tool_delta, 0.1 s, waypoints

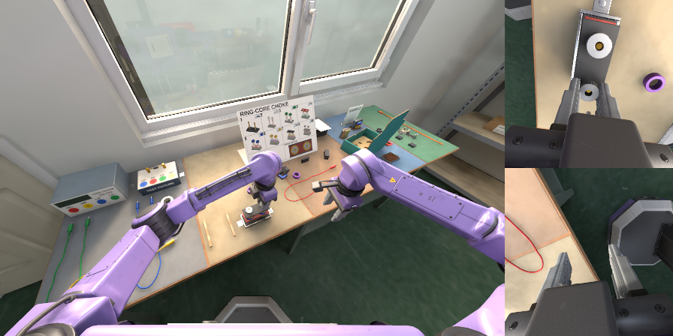R 268 511 283, 0 100 0, 18 0 -98, 51. L 40 555 334, 0 100 1, -41 0 91, 24. Base. Head 0 47. Camera 1394, 0 73 68, 100 0 0

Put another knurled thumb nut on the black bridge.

R499499499500500500499 L501500501500500482513 B500500501 E501500
